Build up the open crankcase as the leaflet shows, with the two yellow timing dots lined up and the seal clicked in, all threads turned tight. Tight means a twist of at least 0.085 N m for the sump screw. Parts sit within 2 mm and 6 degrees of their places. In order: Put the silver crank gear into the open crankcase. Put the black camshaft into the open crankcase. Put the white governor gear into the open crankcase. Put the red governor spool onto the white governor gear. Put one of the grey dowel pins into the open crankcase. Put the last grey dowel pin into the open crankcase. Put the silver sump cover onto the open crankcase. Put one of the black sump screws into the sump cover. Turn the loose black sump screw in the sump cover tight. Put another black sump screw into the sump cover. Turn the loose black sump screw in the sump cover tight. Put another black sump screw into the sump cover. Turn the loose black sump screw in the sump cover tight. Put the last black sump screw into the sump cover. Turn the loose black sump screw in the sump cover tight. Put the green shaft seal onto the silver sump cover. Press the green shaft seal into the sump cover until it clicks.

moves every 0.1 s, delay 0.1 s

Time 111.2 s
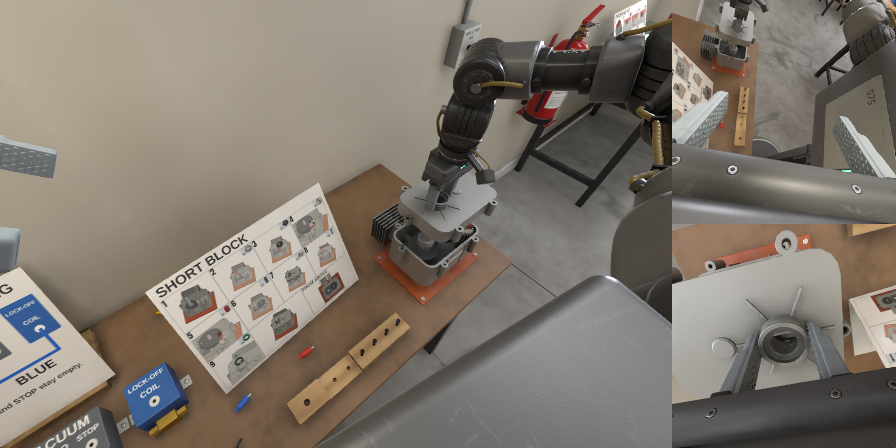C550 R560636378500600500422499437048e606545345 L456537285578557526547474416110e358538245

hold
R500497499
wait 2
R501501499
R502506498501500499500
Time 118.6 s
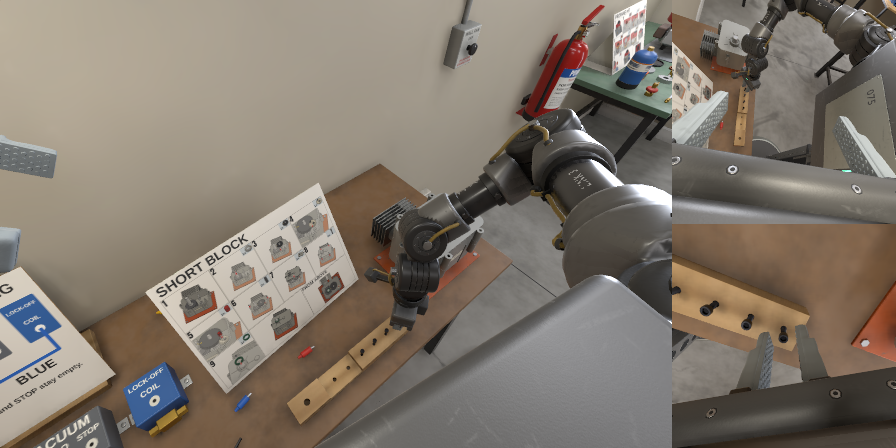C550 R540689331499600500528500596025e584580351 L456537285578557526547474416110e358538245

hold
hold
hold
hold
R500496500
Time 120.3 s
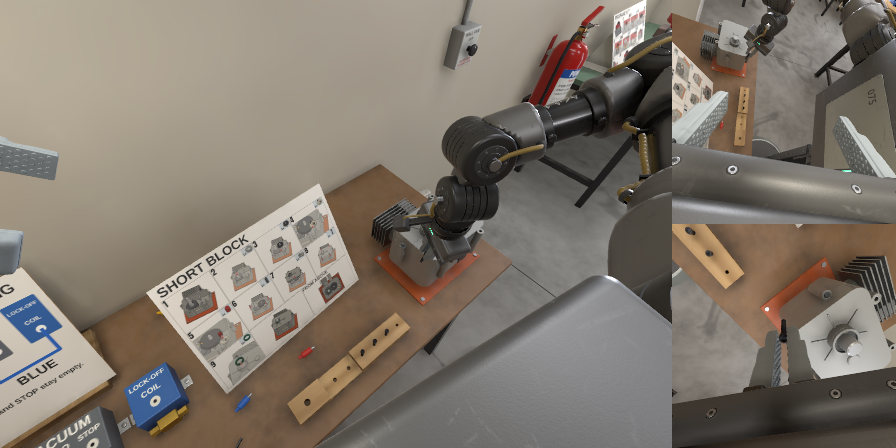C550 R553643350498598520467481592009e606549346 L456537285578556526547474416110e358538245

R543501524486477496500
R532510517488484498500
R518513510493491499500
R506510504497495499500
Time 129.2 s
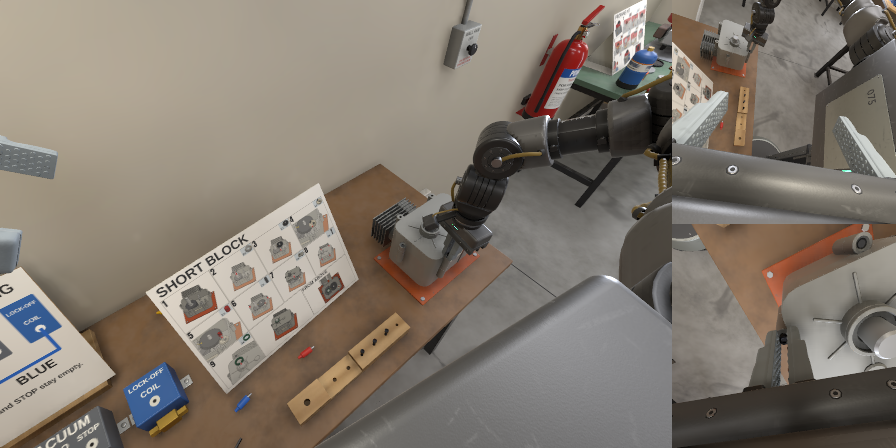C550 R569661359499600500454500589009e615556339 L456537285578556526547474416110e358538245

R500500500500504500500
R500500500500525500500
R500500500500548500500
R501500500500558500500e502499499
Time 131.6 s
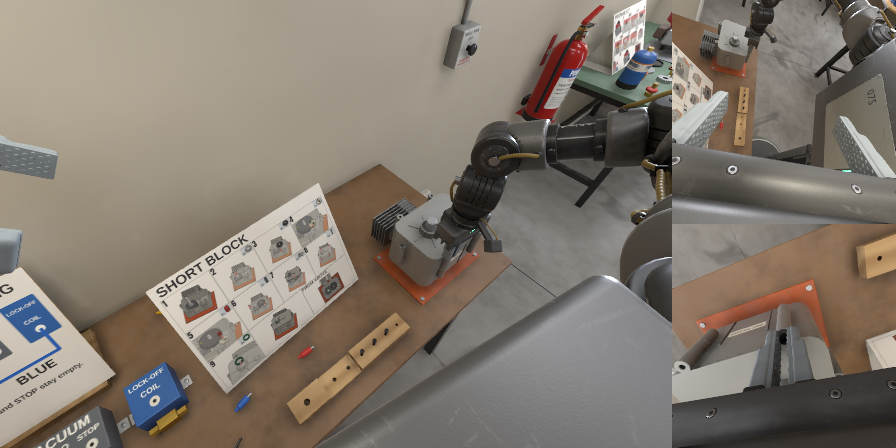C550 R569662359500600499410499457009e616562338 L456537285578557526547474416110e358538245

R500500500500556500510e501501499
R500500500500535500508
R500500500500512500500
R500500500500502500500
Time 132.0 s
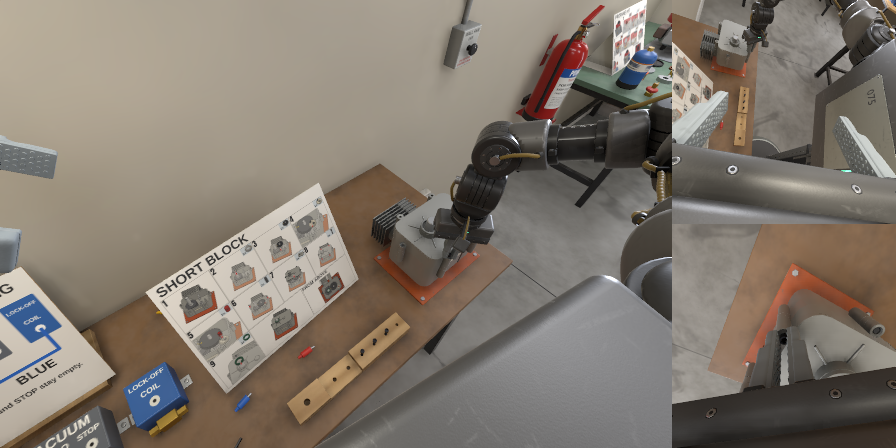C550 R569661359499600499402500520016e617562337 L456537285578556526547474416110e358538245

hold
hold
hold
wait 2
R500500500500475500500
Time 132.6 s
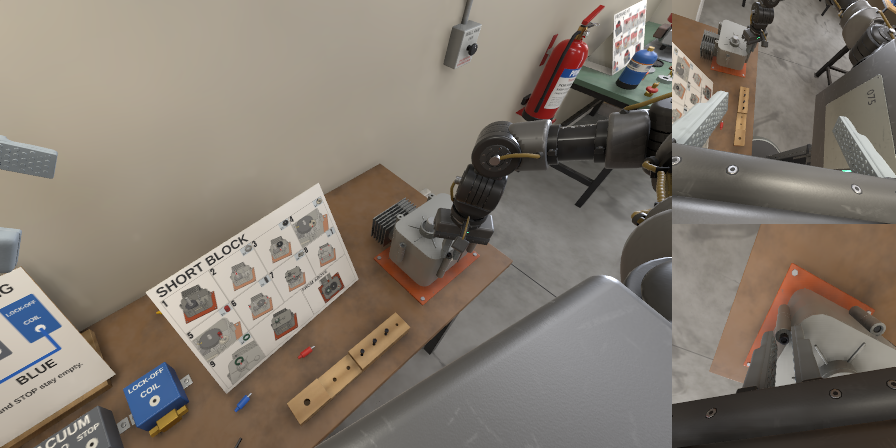C550 R569662359499600499402500520017e617562337 L456537285578557526547474416110e358538245

R500500500500450500500
R500500500501441500500e498496502
R500500500501440500500
R500500500500440500500
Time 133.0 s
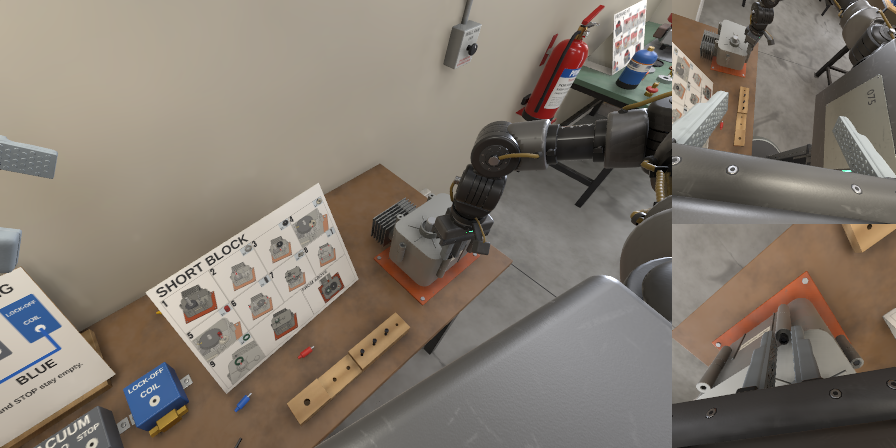C550 R569662359500600499407500463017e616562337 L456537285578557526547474416110e358538245

R500500500500440500500
R500499500501440500500
R500499500501440500500e500495501
R500500500500440500500
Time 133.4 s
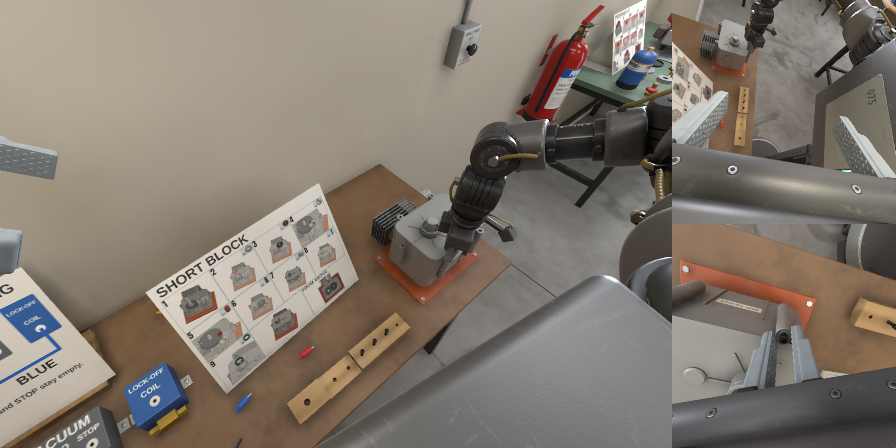C550 R569662359500600500472500404017e616561338 L456537285578556526547474416110e358538245

R500500500500440500500
R500500500501440500500
R500500500501440500500e499496501
R500500500501441500500
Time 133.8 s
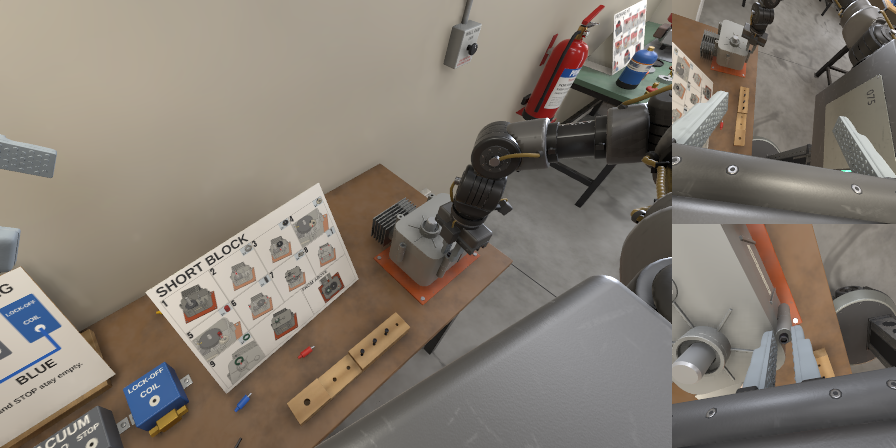C550 R569661359500600500558500418017e616560338 L456536285578556526547474416110e358537245

R500500500501440500500
R500500500500440500500
R500499500500440500500e499497501
R500499500501440500500
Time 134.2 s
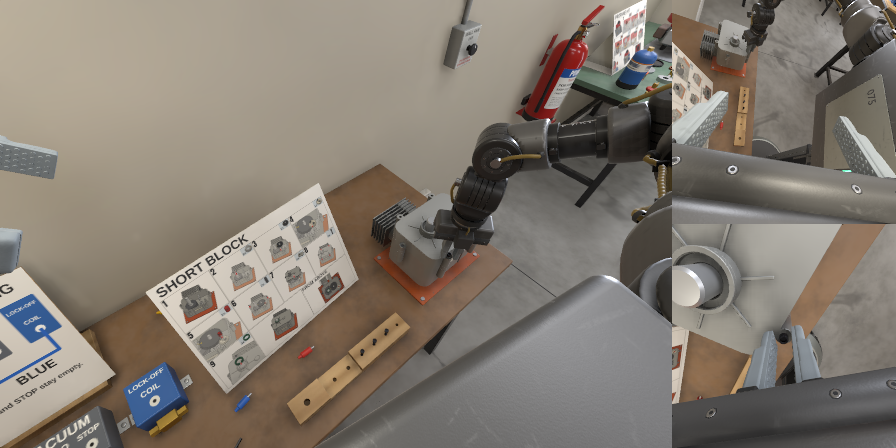C550 R569662359500600501600500494017e616559338 L456537285578557526547474416110e358538245

R500500499501441500500
R500500500501441500500e499496501
R500500500500440500500
R499500500500439500500
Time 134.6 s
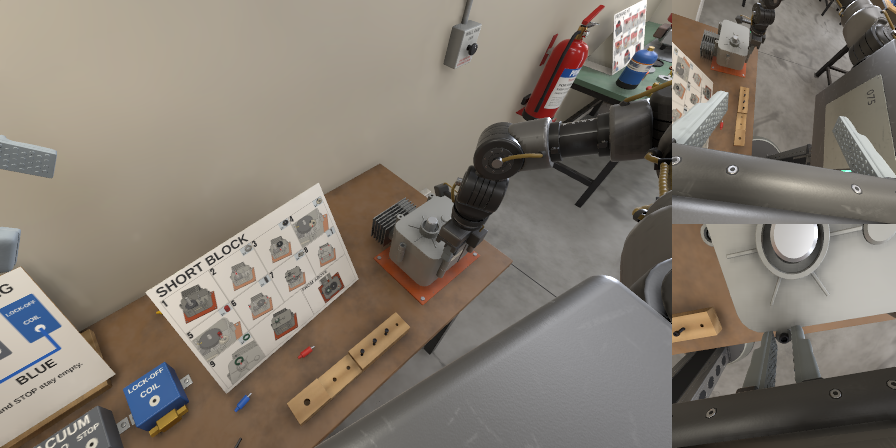C550 R569662359499600501568500574017e616557338 L456537285578557526547474416110e358538245

R500500500500440500500
R500500500501441500500e499497501
R500500499501444500483
R500500499500464500500
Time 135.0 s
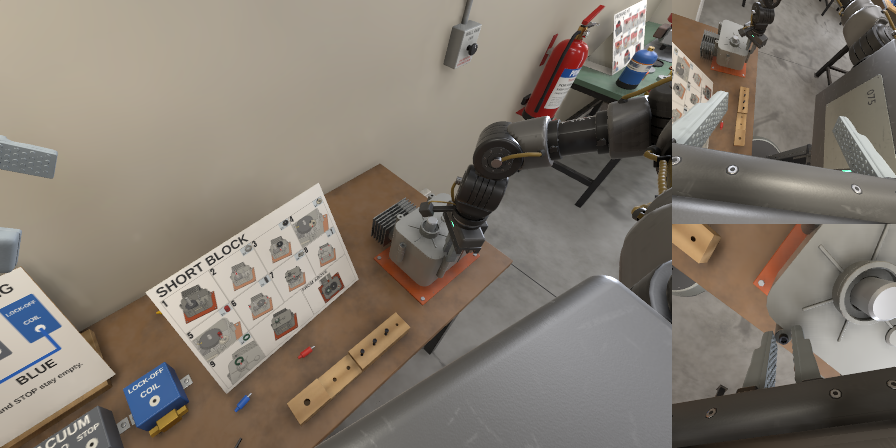C550 R569662359499600500484500599017e615556339 L456537285578557526547474416110e358538245

hold
hold
R501499500500504500500
R501500500500525500500
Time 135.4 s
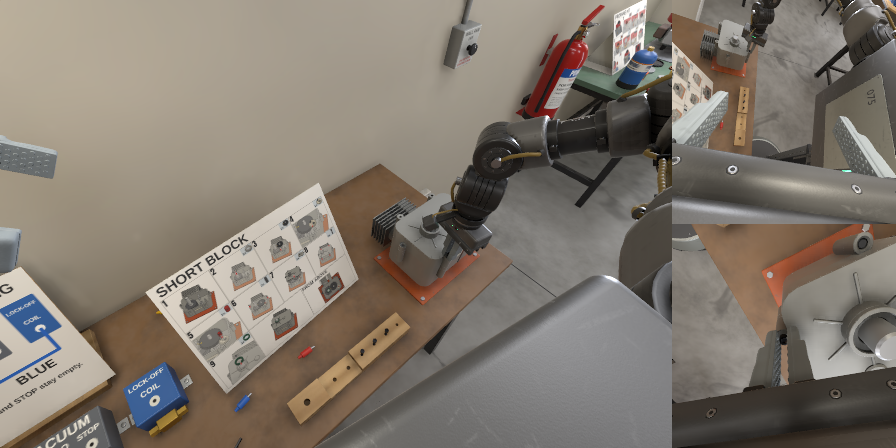C550 R569662359499600500454500589009e615556339 L456537285578556526547474416110e358538245

R501500500500548500500e500500500
R501500500500558500500
R501500500499560500500
R501500500499560500500
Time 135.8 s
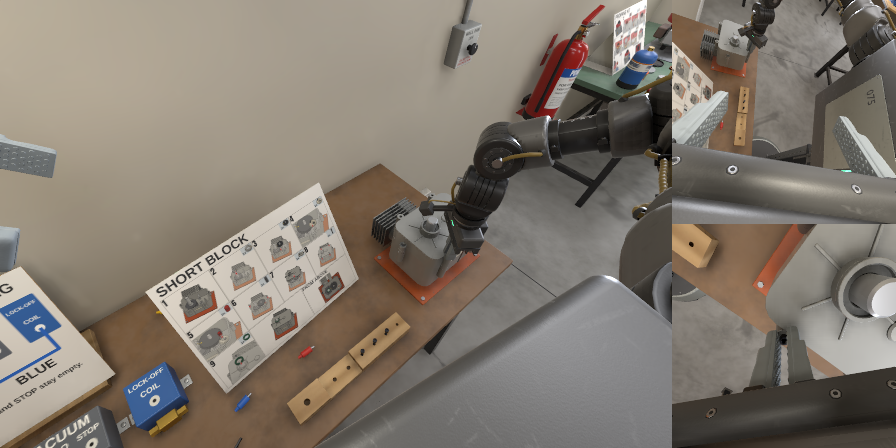C550 R569661359499600501511500599009e615556339 L456536285578556526547474416110e358537245

R501500499499560500500
R501500499500560500500e500500500
R501500499499560500500
R500500499499560500500
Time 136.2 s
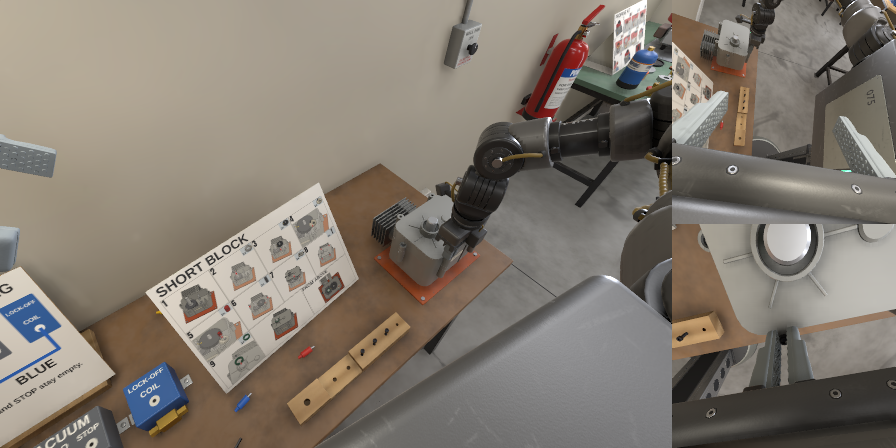C550 R569662359499600501585500553009e616558338 L456536285578556526547474416110e358537245

R500500499499560500500
R500500499499560500500
R500500499499560500500
R500500499499559500500e499499501
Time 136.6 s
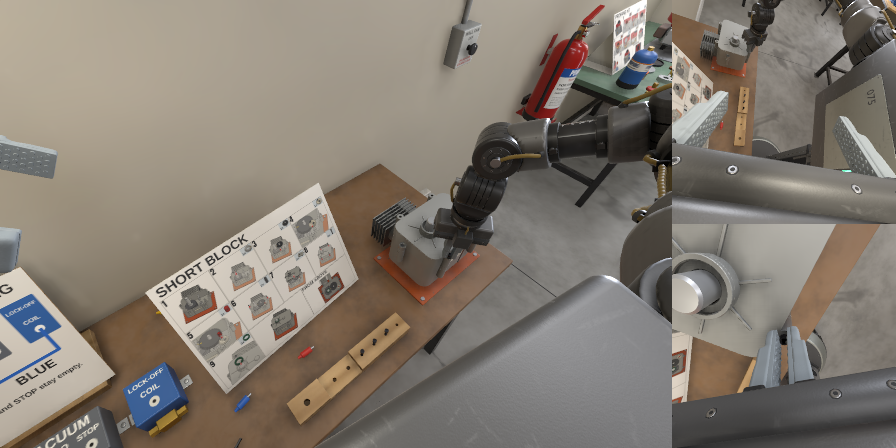C550 R569662359500600501594500467009e616559338 L456537285578557526547474416110e357538245

R500500499499560500500
R500500499499560500500
R500500499499560500500
R499500499499559500500
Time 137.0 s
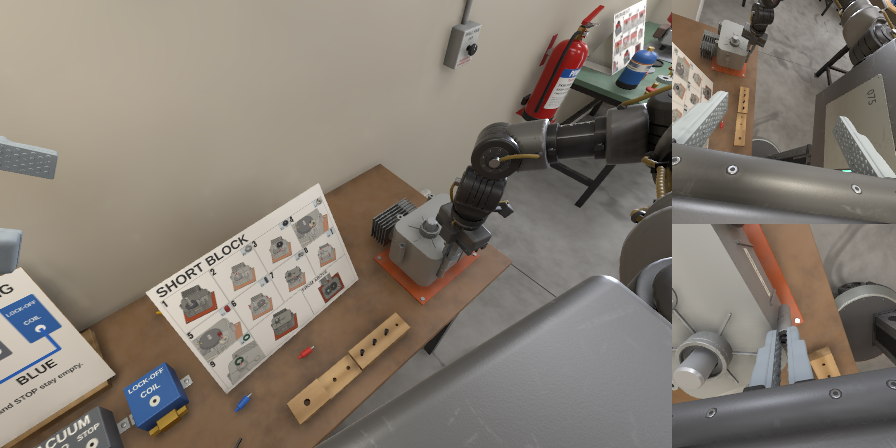C550 R569662359500600500533500405009e616560338 L456537285578556526547474416110e358538245

R499500499499560500500
R499500499499560500500e500501500
R499500500499560500500
R499500500500560500500
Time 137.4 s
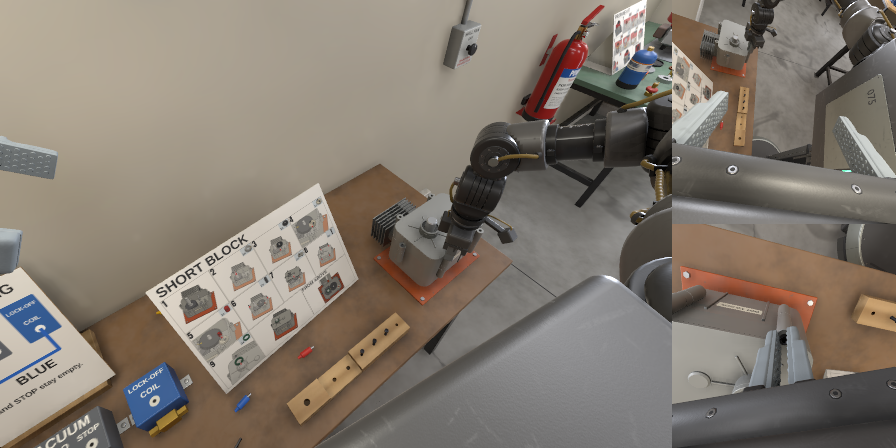C550 R569662359500600499447500415009e616561338 L456537285578557526547474416110e357538245

R499500500500561500500e501502499
R500500500500561500500
R500500500500556501510
R500500500500535501508
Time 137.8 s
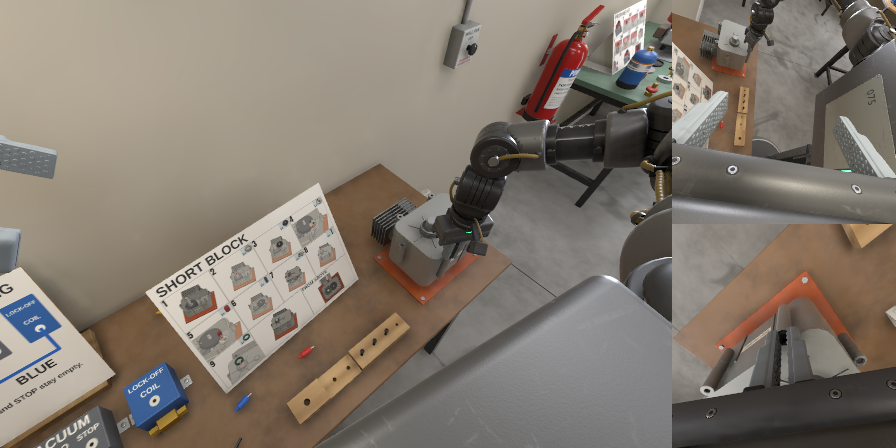C550 R569662359500600499401500489009e617562337 L456537285578557526547474416110e358538245

R500500500500512500500
hold
R500500500500496500500
R500500500500475500500e498497502
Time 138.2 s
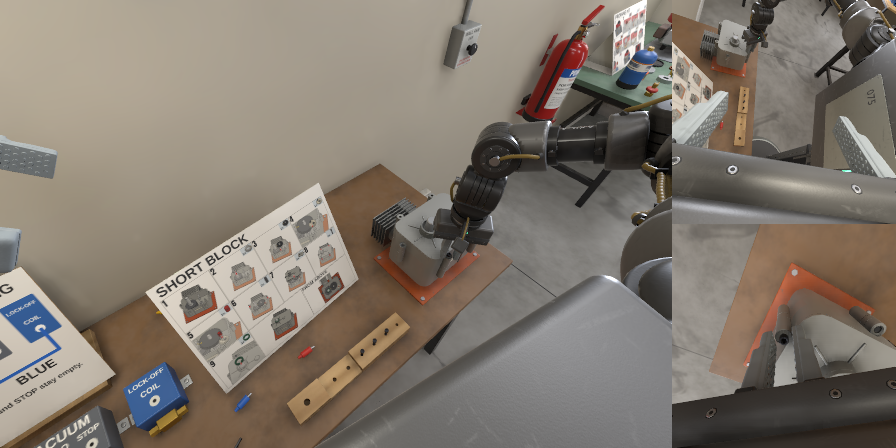C550 R569662359499600499402500520019e617563337 L456537285578557526547474416110e358538245

R500500500500452500500
R500500500500441500500
R500500500500441500500
R500500500501440500500e498496502
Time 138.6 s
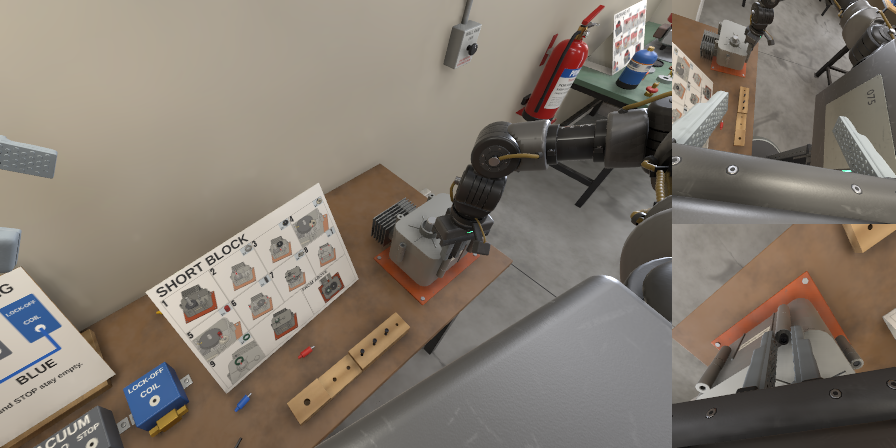C550 R569662359500600499407500462017e617562337 L456537285578556526547474416110e358538245

R500500500501440500500
R500500500500441500500
R500500500500441500500
R500500500500440500500e498496502
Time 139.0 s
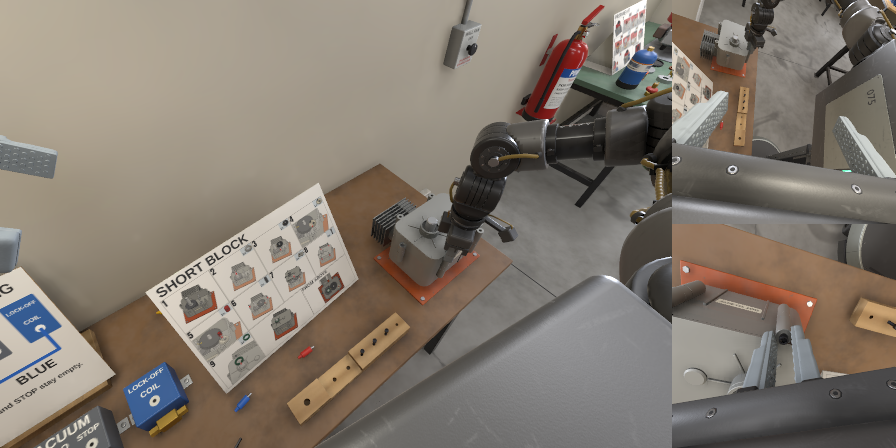C550 R569662359500600499472500404017e616561338 L456537285578557526547474416110e358538245

R500500500501440500500
R499500500501439500500
R500500500501440500500
R501500500501440500500
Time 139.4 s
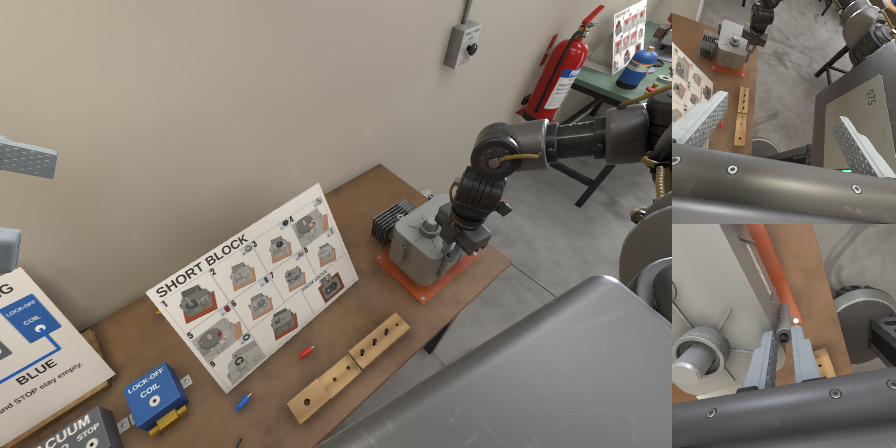C550 R569662359500600500557500418017e616560338 L456537285578556526547474416110e358538245

R501500500500440500500e500494501
R500500500500440500500
R499500501501440500500
R500500500501440500500
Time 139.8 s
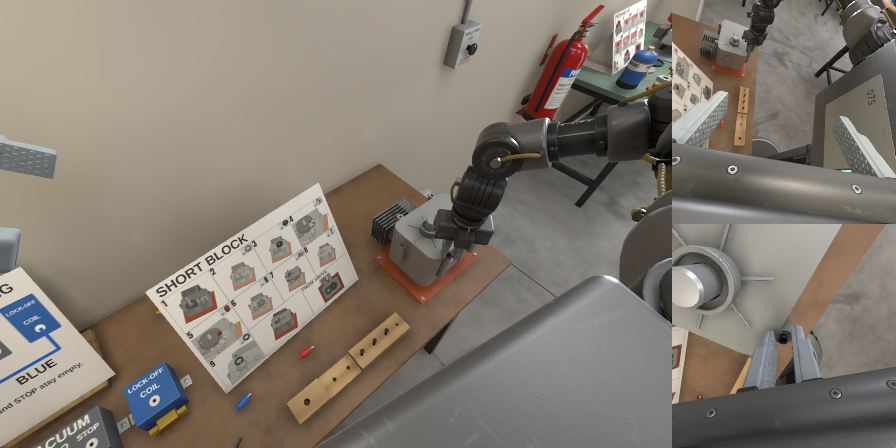C550 R569662359500600501600500494017e616558339 L456537285578557526547474416110e357538245

R500500500501440500500
R500500500501441500500e497497502
R500500500500440500500
R499500500500439500500
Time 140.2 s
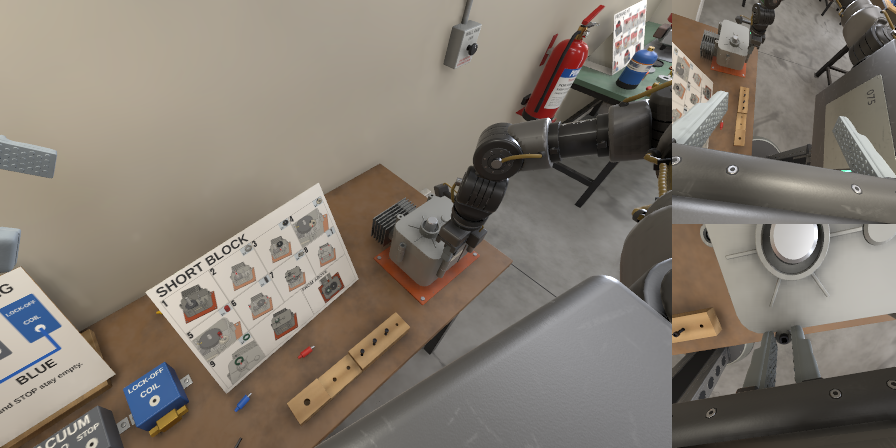C550 R569662359499600501568500574017e616557339 L456537285578557526547474416110e358538245

R500500499500440500500
R500500500501440500500e498495502
R500500500501444500483
R500500500500465500500
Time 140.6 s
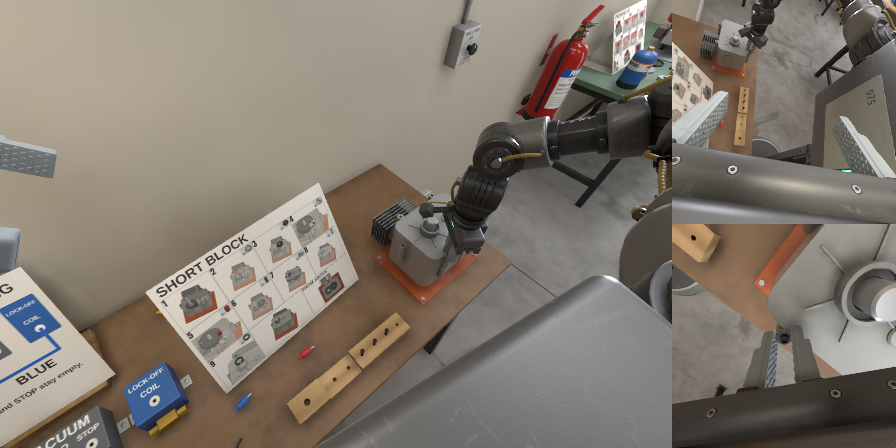C550 R569662359499600500483500599017e615556339 L456537285578556526547474416110e358538245

hold
hold
hold
R500500500500500500500
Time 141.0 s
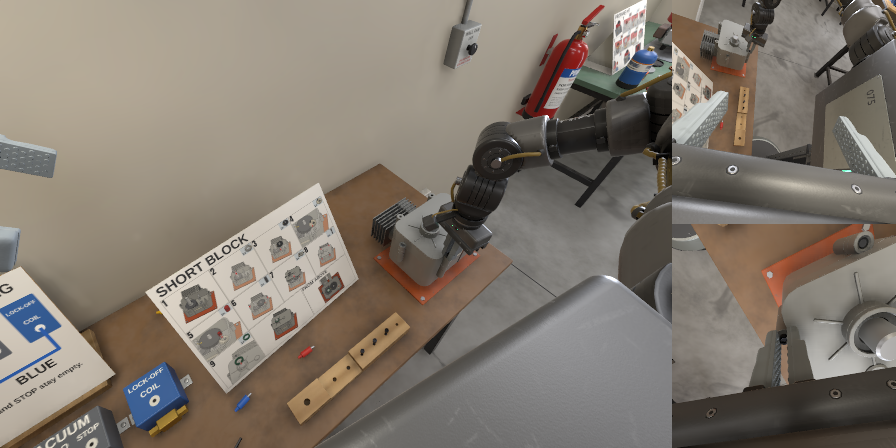C550 R569662359499600500454500589009e615556340 L456536285578557526547474416110e358538245

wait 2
R500500500500525500500
R500500500500550500500
R500500500500559500500
R500500500500560500500e502500499
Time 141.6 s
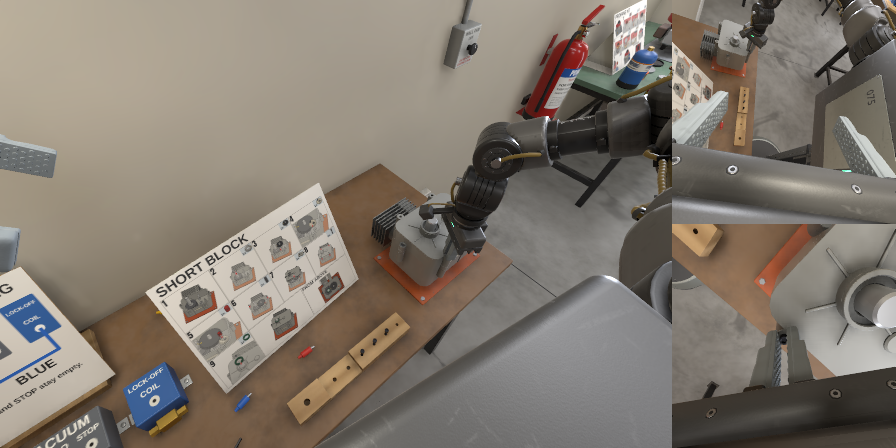C550 R569662359499600500499500600009e615556339 L456536285578557526547474416110e358537245

R500500500499560500500
R500500500499560501500
R500500499500561500500
R500500499500560500500
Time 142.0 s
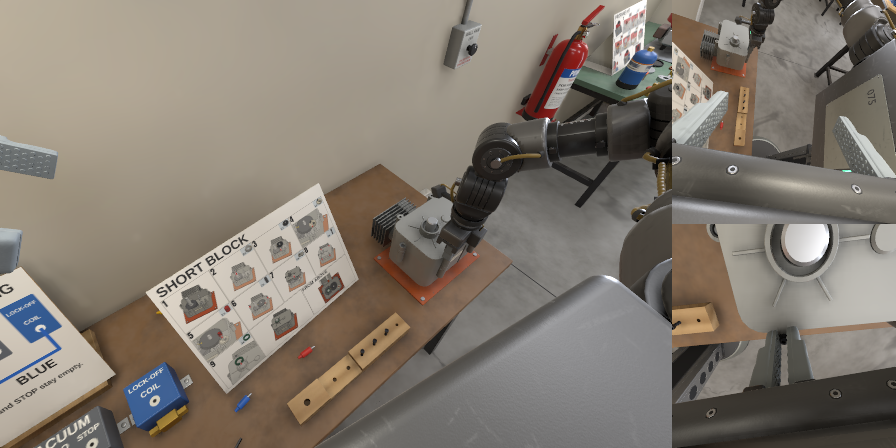C550 R569662359499600501578500563009e616558339 L456537285578556526547474416110e358538245

R500500499500560500500e500502500
R500500499499560500500
R500500499499560500500
R500500499500560500500e500501500
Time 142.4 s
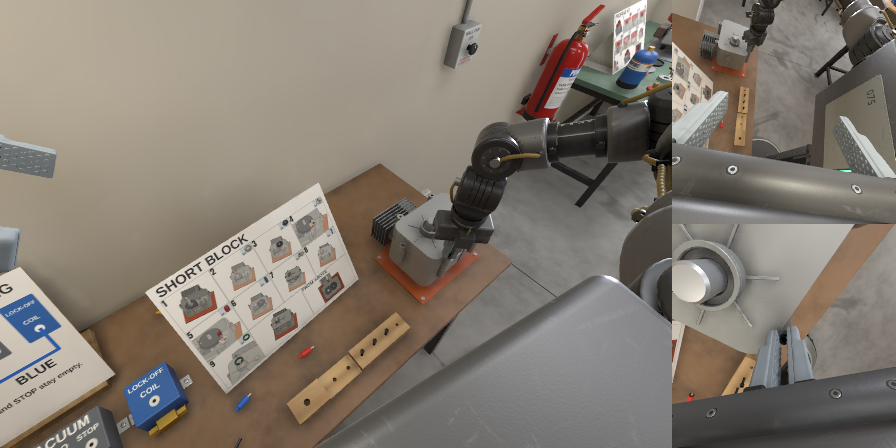C550 R569662359500600501597500478009e616559338 L456536285578557526547474416110e358538245

R500500499500560500500
R500501499499560500500
R500501499499560500500
R500501499500560500500e500501500
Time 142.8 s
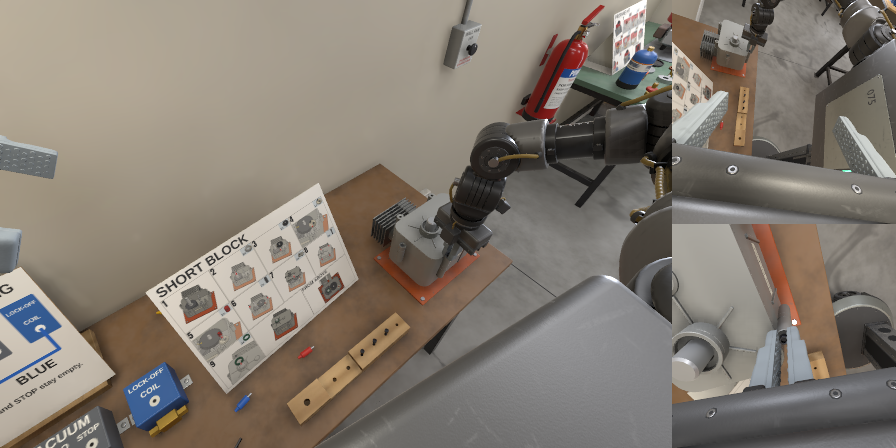C550 R569662359501600500543500410009e616560338 L456537285578557526547474416110e358538245

R500501499500559500500
R500501499499560500500
R500501499499560501500
R500501500500560500500e500501500
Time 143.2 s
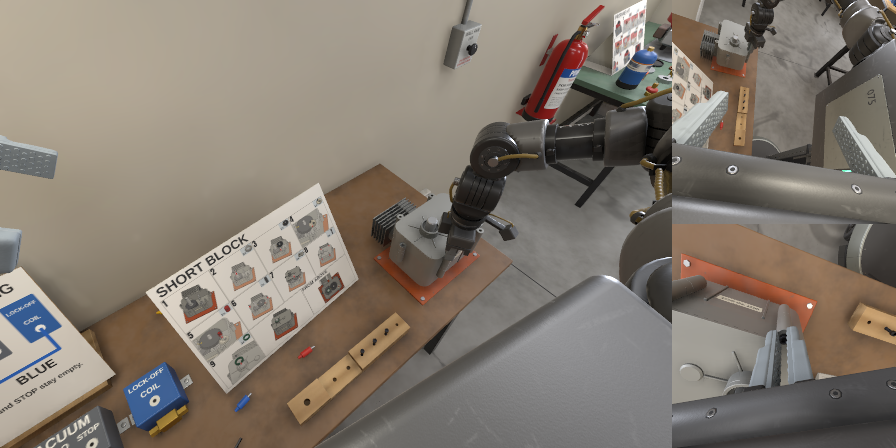C550 R569662359501600499457500410009e616561338 L456537285578556526547474416110e358538245

R500501500499560500500
R500501500499559500500
R500501500500560500500
R500501500500556500510
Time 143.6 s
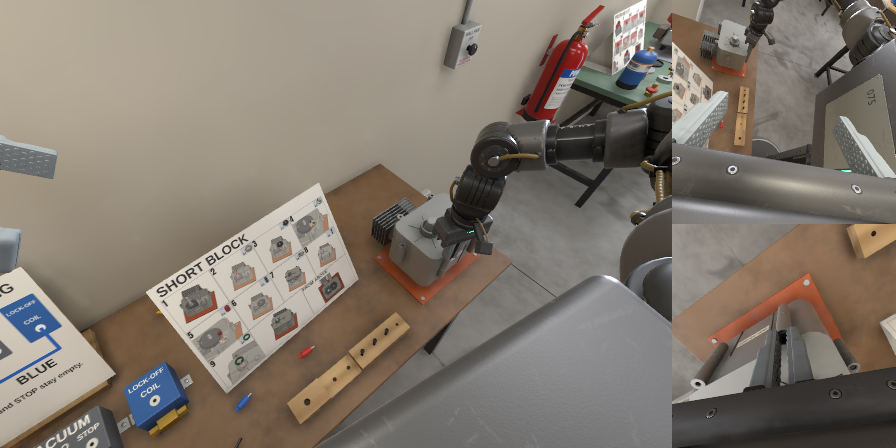C550 R569662359500600499403500477009e617562337 L456537285578556526547474416110e358538245

R500501500500535500509e500500500
R500501500500513500500
hold
R500501500500496501500
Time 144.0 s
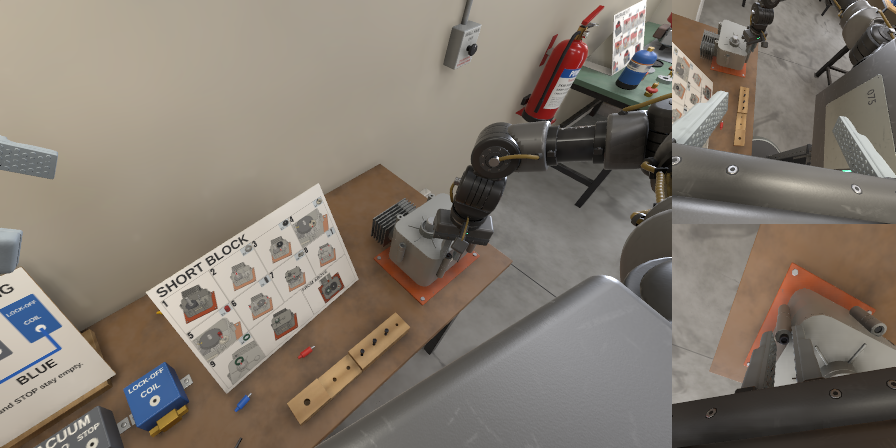C550 R569662359500600499402500520018e617563337 L456537285578556526547474416110e358538246

R500501500500475501500
R500501500500452500500
R500501500500442499500e497498503
R500501500500439500500
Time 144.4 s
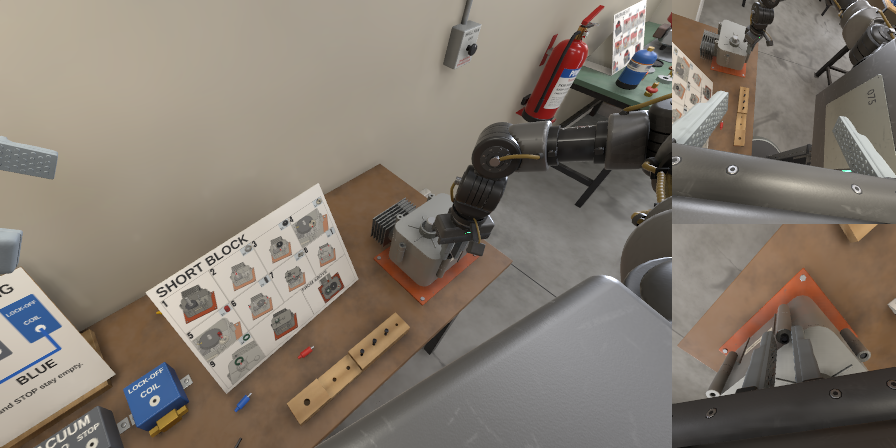C550 R569662359499600499404499473017e617562337 L456537285578557526547474416110e357538245

R500501500500440500500
R500501500501439500500e497495503
R499501500501439500500
R499501502500441500500
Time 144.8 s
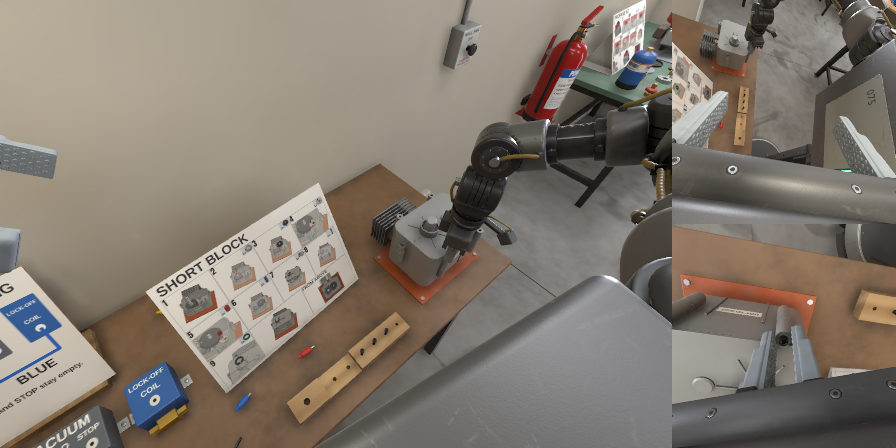C550 R569662359500600500461500408018e616561338 L456537285578557526547474416110e357538246

R499501501500441500500
R499501500500440500500
R500502500501440500500
R500502501501440500500e498496502
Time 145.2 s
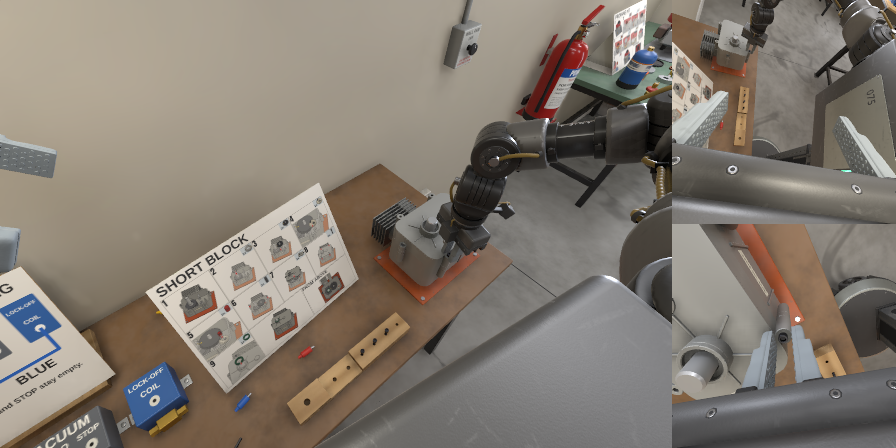C550 R569662359500600500548500412018e616560338 L456537285578556526547474416110e358538245

R501501500501440499500
R501501501501440500500
R501501501500441500500
R501501501500440500500
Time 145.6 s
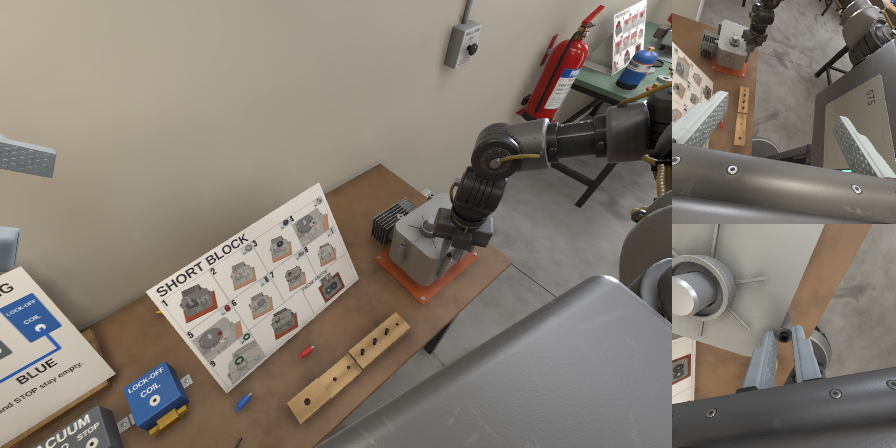C550 R569662359500600501598500482018e616559339 L456536285578556526547474416110e358537246

R500501501501439500500e499496501
R500501501501440500500
R499501500500441500500
R500501499500440500500
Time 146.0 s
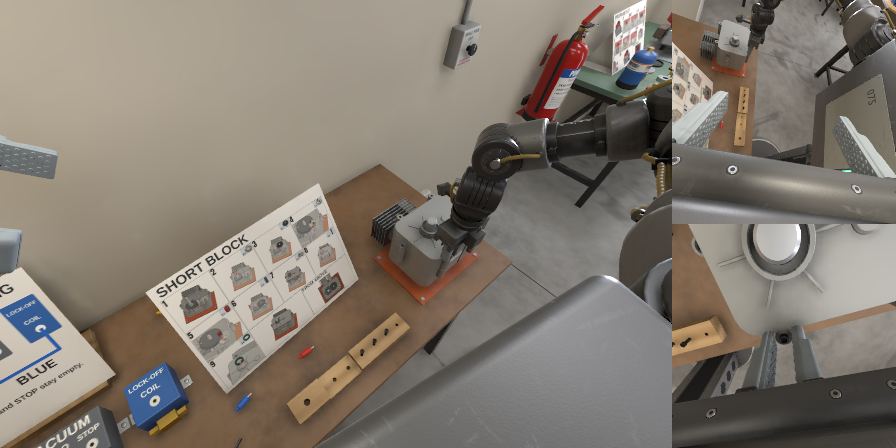C550 R569662360500600501575500566018e615558339 L456537285578556526547474416110e358538245

R500501499500440501500e501496500
R500501500500439501500
R500501501501440500500
R500501502501444500483
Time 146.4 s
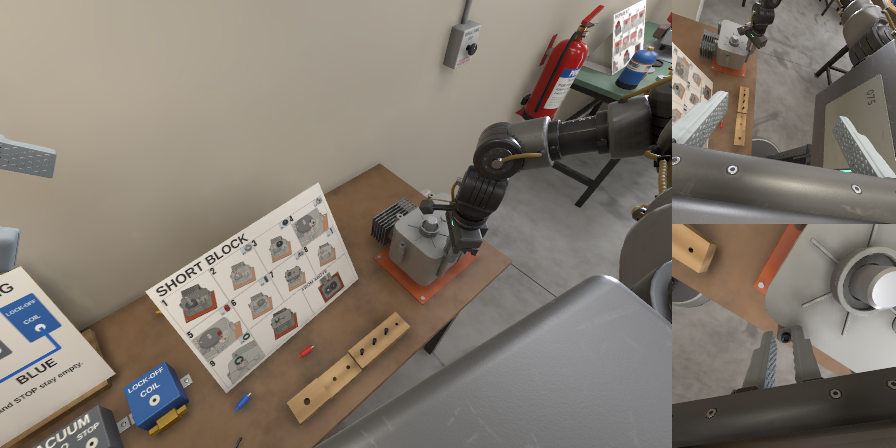C550 R569662359499600500494500600017e615557339 L456536285578557526547474416110e357538246

R499501500500466500500e496497503
R499501500500487500500
hold
R500501500499504500500
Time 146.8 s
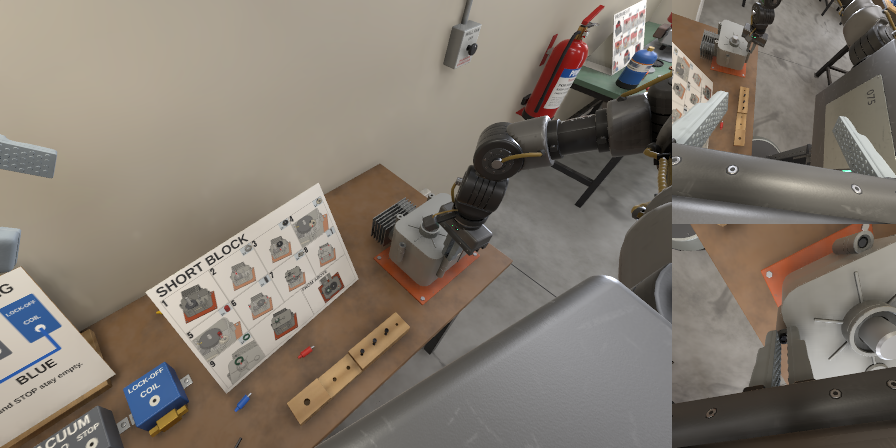C550 R569662359498600500454499589009e615555339 L456537285578556526547474416110e358538245

R500501500499525500500
R500501500500548500500
R500501500500559500500
R500501500499561500500
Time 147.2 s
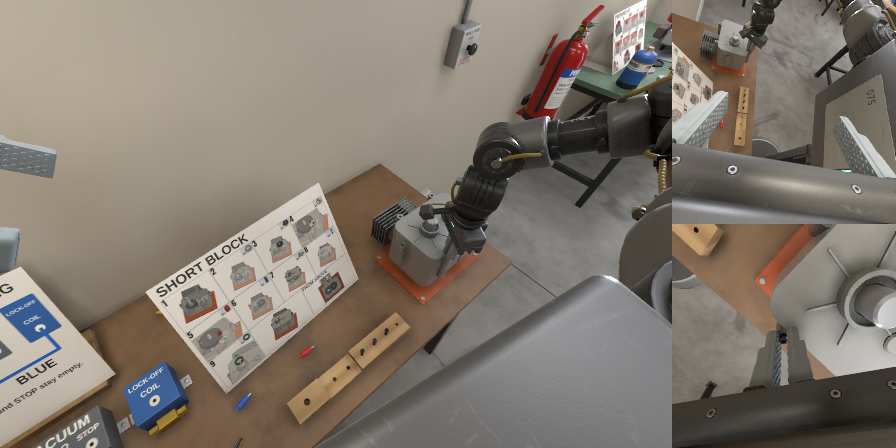C550 R569662359499600500498500600009e615556339 L456537285578556526547474416110e358538245

R500501500499562500500e500502500
R500501500500561500500
R500501500500561500500
R500501500500560500500
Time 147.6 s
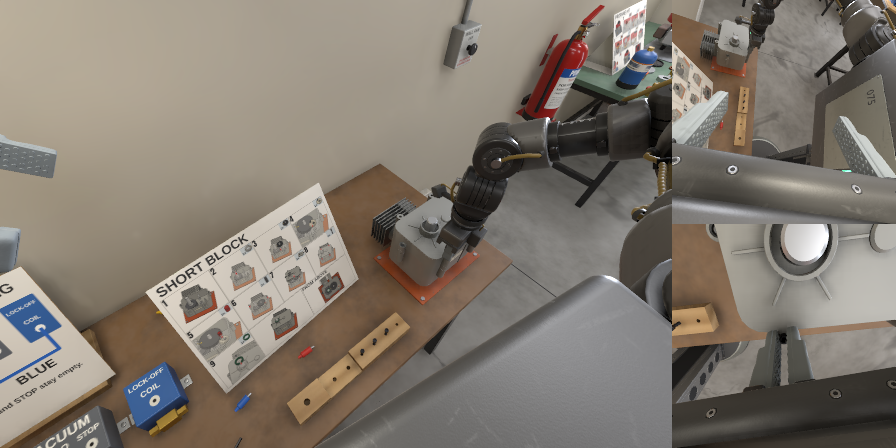C550 R569662360499600501578500563009e616558339 L456537285578556526547474416110e358538246

R500502500499560500500e499501501
R500502499499560500500
R500502499500560500500
R500502499500560500500
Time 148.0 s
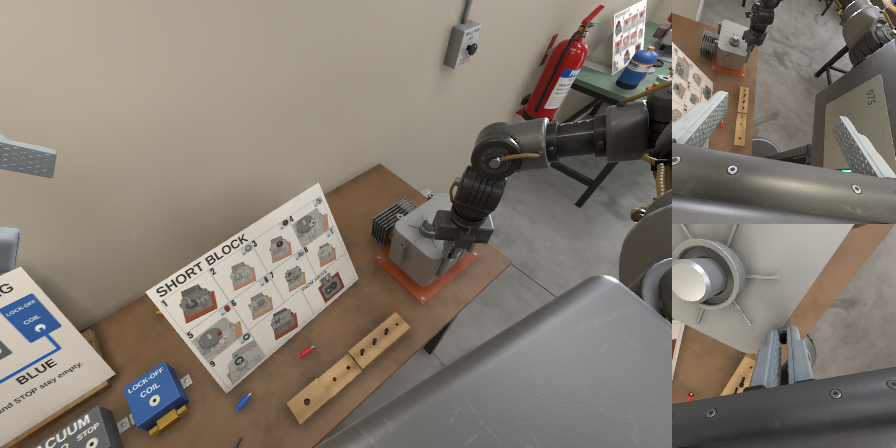C550 R569662360500600501598500478009e615559339 L456537285578556526547474416110e358538246

R500502499499560501500e499503500
R500502499499560501500
R500502499499560500500
R500502499499561500500
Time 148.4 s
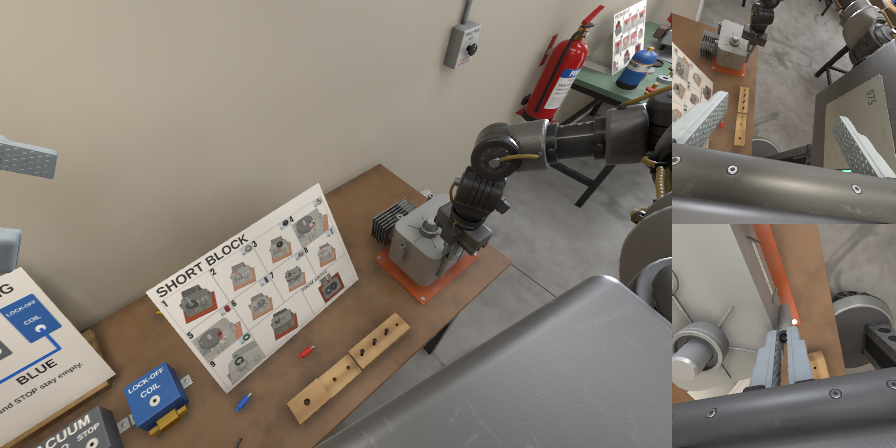C550 R569662360500600500544500410009e616560338 L456537285578556526547474416110e358538246

R500502499499560500500e500501500
R500502499499560500500
R500502499499560500500
R500502499499561500500
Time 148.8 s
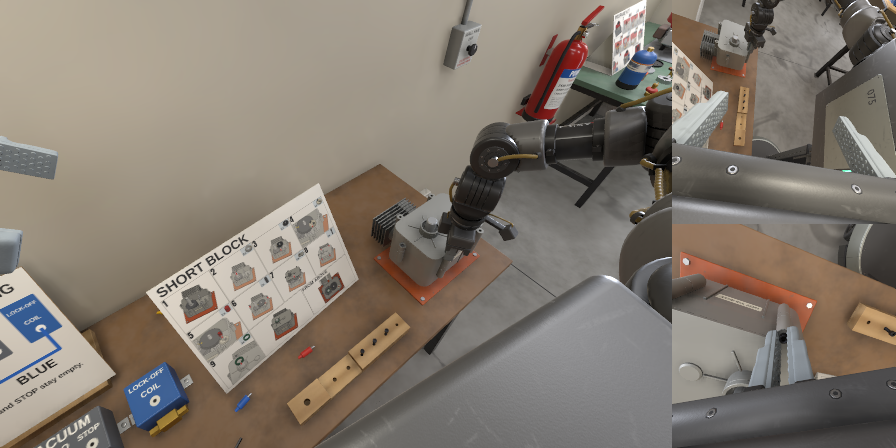C550 R569662360500600500457500410009e616561338 L456537285578556526547474416110e358538246

R500502499499560500500e500501500
R501502499499560500500
R501502498499560500500
R500502498499557500510
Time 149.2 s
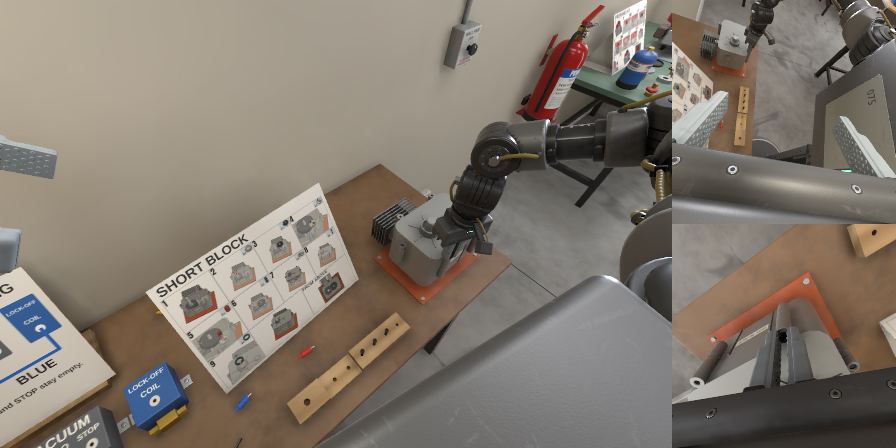C550 R569662360500600499403500477009e617562338 L456537285578556526547474416110e358538245

R500502499499536500508
hold
hold
hold
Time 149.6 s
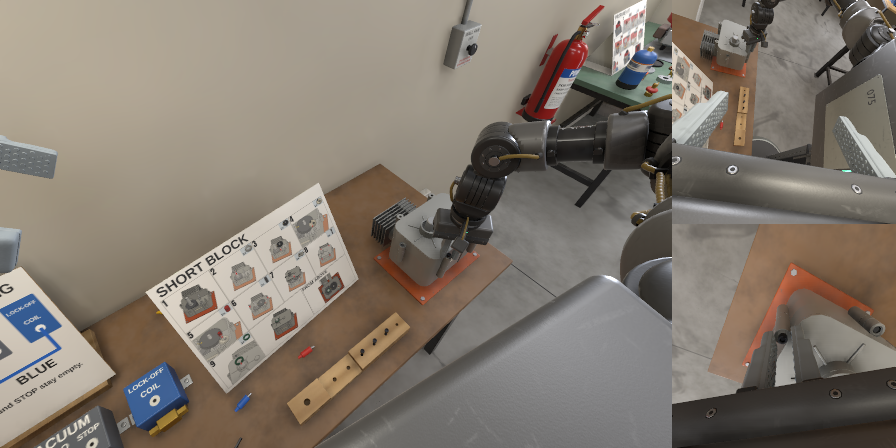C550 R569662359499600499402499520017e617563337 L456537285578556526547474416110e358538245

R501502499500500500500
hold
hold
hold
R501502499500476500500
